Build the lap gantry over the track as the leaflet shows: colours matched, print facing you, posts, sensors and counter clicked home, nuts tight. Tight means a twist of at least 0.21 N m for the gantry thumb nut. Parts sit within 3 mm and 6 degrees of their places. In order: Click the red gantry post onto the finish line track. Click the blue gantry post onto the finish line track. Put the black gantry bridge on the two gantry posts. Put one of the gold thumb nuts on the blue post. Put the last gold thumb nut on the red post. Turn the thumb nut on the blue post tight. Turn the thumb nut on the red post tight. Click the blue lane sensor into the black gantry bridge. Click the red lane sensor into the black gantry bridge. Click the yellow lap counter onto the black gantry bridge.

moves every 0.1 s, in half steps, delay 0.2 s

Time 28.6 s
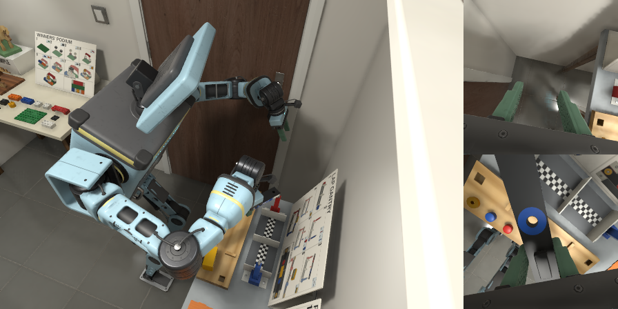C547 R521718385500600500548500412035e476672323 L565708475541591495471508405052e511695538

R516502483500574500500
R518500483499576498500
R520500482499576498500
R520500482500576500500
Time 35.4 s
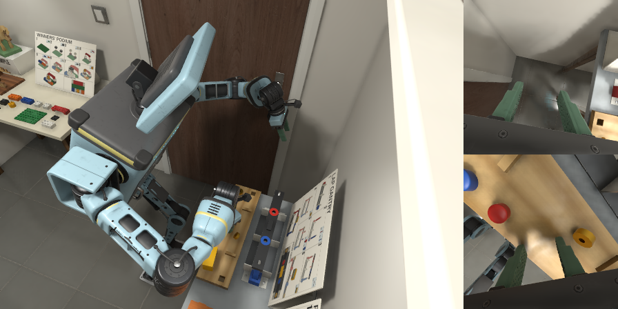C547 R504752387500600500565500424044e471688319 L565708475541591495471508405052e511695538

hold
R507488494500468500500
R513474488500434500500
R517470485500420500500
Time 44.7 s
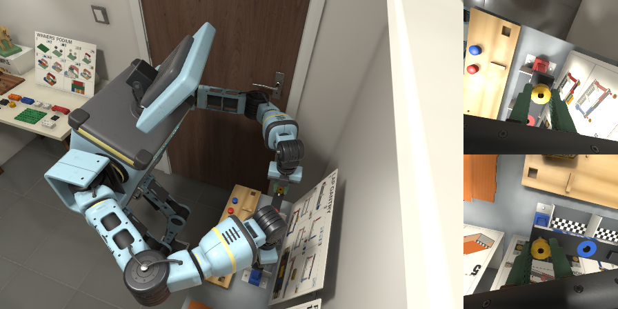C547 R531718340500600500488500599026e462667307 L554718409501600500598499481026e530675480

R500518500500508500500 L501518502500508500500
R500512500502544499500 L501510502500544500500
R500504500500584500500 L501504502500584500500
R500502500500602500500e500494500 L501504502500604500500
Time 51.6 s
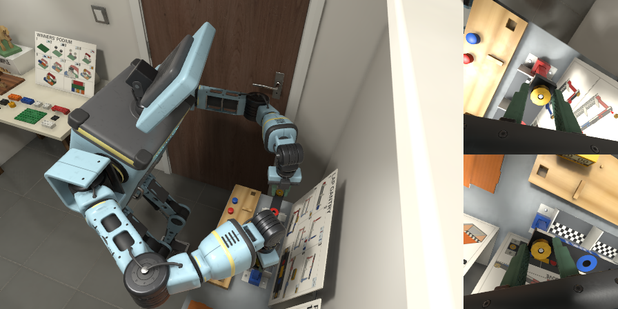C547 R531722340501600500469500595035e461669307 L554722409501600500600499499035e530677481

R500500500500610500500 L500500500500610500500
R500500500500610500500e502494501 L500500500500610500500
R500500500500610500500 L500500500500610500500
R500500500500610500500 L498500501500610500500
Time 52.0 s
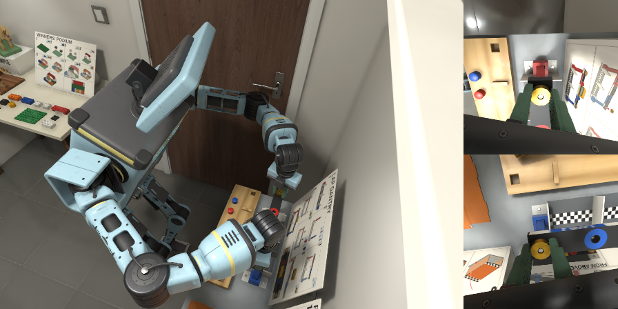C547 R531722340501600500533500594026e461669307 L554722409501600500579500438025e530677481

R500500500500610500500 L498500501500610500500
R500500500500610500500e500496500 L498500501502610499500
R499500498500610500500 L498500501502610499500
R499500498500610500500 L498500501500610500500
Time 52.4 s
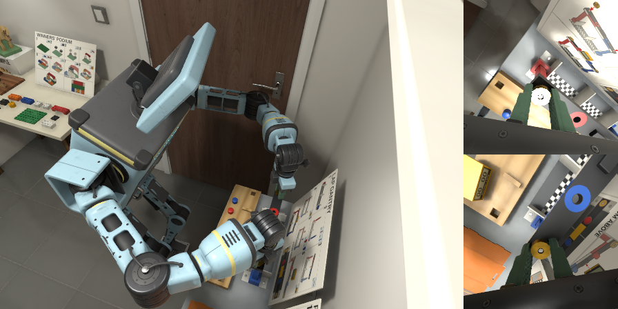C547 R531722340501600500592499539026e462668307 L554722409501600500508500400025e530676481

R499500498500610500500 L498500501500610500500
R499500498500610500500e500494500 L499498502502610499500
R499500498500612500500 L499498502502610499500
R499500498500612500500 L499498502502610499500
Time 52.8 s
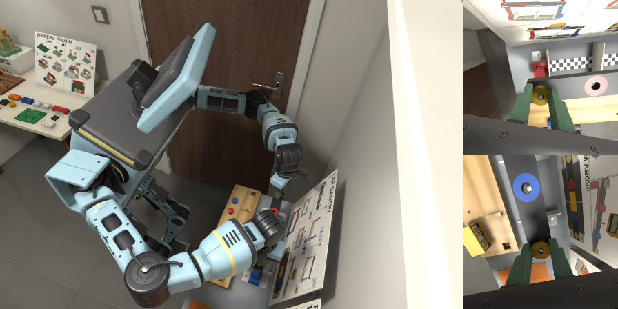C547 R531722340500600500591500459026e462668307 L554722409501600500431500427025e530676481

R499500498500610500500 L499498502502610499500
R499500498498610501500 L501498502502610499500
R500500500498610501500e501492502 L501498502502610499500
R500500500500610500500 L501498502500610500500
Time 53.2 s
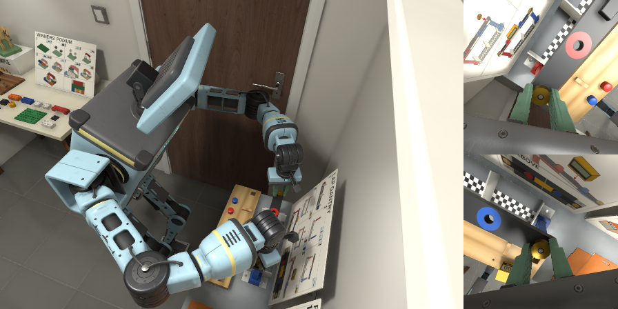C547 R531722340501600500531500405026e462667307 L554722408501600500400501502025e530675481

R500500500500610500500 L501498502500610500500
R498498501500610500500 L501498502502610499500
R498498501500610500500e500494500 L501498502500610500500
R500498500500610500500 L501498502500610500500
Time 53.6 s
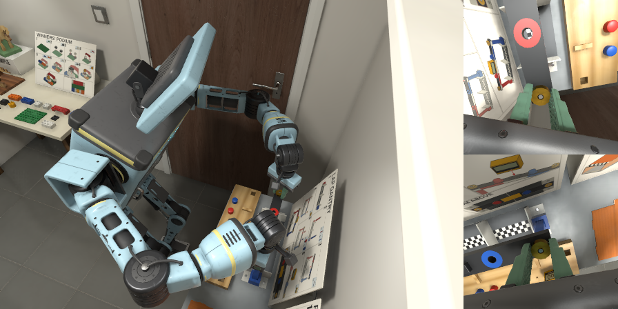C547 R531722340501600501450501413026e462666307 L554722409500600500434500575025e530675481

R500498500500610500500 L501498502500610500500
R500498500500610500500 L501498502500610500500
R500498500500610500500e501488502 L501498502500610500500
R500498500500610500500 L500498500500610500500
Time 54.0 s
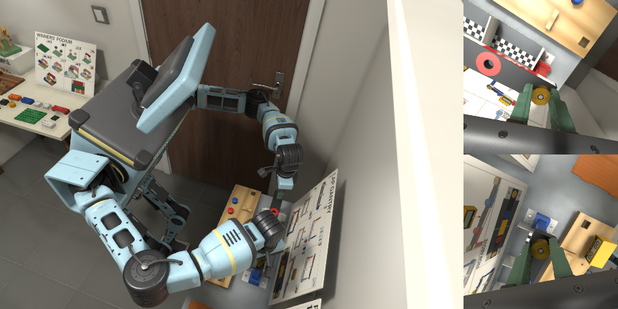C547 R531722340501600501402501479026e461666307 L554722409500600500511500599025e530674481

R500498500500612500500 L500498500500610500500
R500498500500604500500 L500498500500602500500
R500498500500564500500 L500498500500564500500
L500498500500524500500
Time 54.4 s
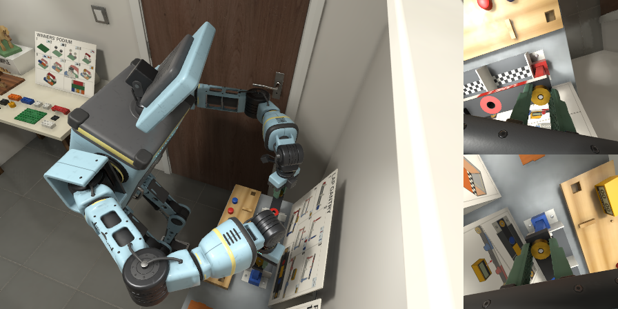C547 R531722340501600500418500558026e461664307 L554722409500600500580500559025e530673481

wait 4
L500496500
R500496500
hold
hold
R500496500500454500510 L498496501500454500510
R500496500500408500509 L498496501500406500500
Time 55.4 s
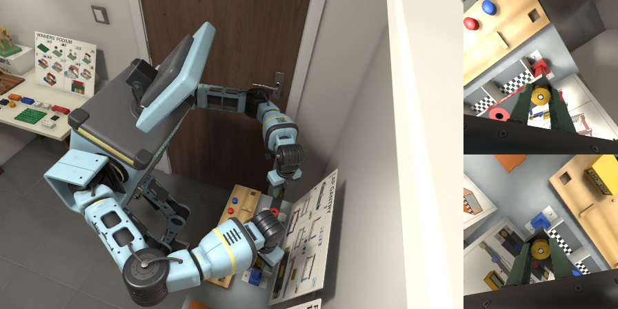C547 R531722340501600500430500571026e461664307 L554722409500600500590500543025e530673481

R498498501500392500500 L500496500500390500500
R498502501500390500500 L500500500500390500500
R500502500500390500500e502498501 L500502500500390500500e501496502
R500502500500390500500 L500500500500390500500
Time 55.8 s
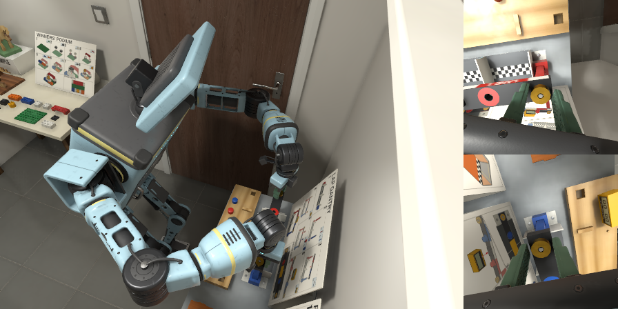C547 R531722340501600501403501525035e461665307 L554722409500600500555500584035e530673481

R500500500500390500500 L500500500500390500500
R500500500500390500500 L500500500500390500500
R500500500500390500500 L500502500500390500500
R500500500500390500500 L500500500500390500500
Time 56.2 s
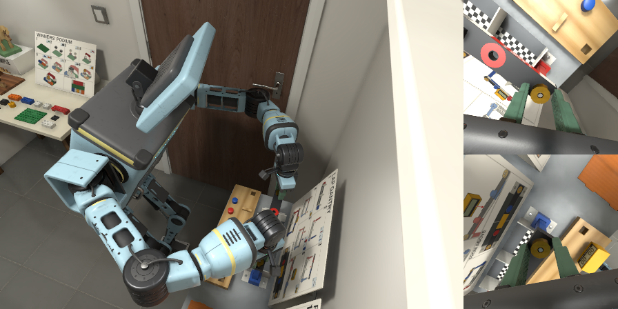C547 R531722340500600501416501445035e462665307 L554722409500600500475500597035e530673481

R500500500500390500500e500498500 L500500500500390500500
R500500500500390500500 L500500500500390500500
R500498500499390498500 L498500501500390500500
R500500500500390500500 L500498500499390498500
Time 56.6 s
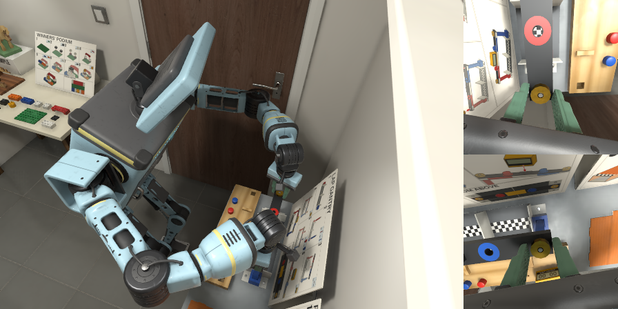C547 R531722340500600500484500401035e462666307 L554722409500600500411500546035e530674481

R500502500500390500500 L500500500499390498500
R500500500500390500500 L500500500500390500500
R500498500500390500500e500496500 L500500500500390500500
R500500500500390500500 L500500500500390500500
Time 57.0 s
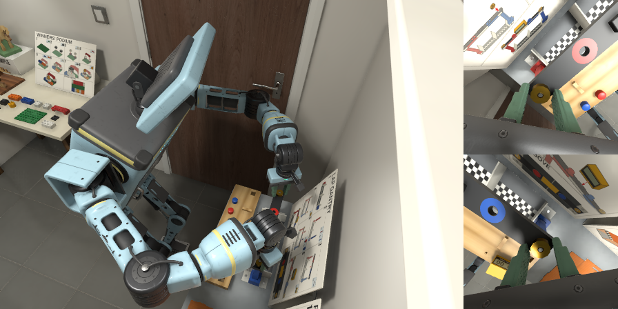C547 R531722340501600500563500422035e462667307 L554722409501600500406501466035e530675481

R500500500500390500500 L500500500500390500500e500496500
R500500500500390500500 L500500500500390500500
R500500500500390500500 L500500500500390500500
R500500500501390502500 L500500500500390500500
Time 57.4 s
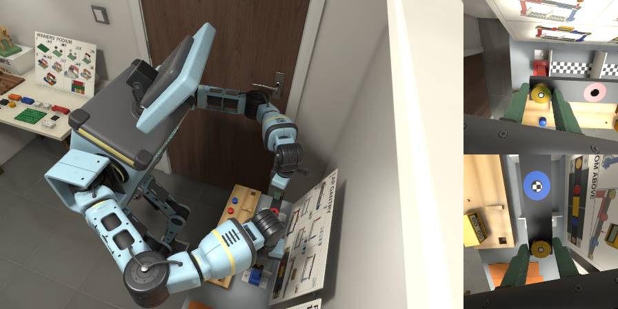C547 R531722340501600500600499494035e462667307 L554722409501600500462501407035e530675481

R500500500501390502500 L500500500500390500500
R500500500500390500500e500498500 L500500500500390500500
R500500500500392500500 L500500500500390500500
R500500500500390500500 L500500500500390500500
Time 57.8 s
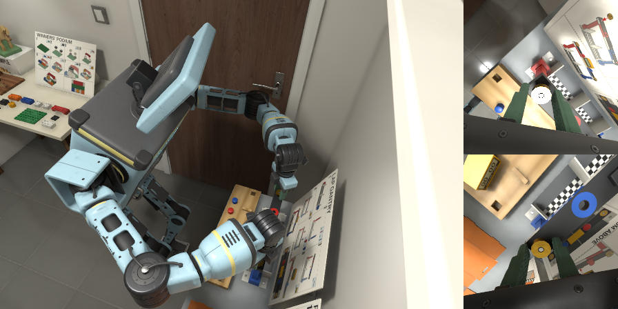C547 R531722340500600500572500570035e462668307 L554722409501600500543500410035e530676481

R500502500500390500500 L500500500500390500500
R500500500500398500500 L500500500500398500500
R500498500500436500500e500494500 L500500500500436500500
hold
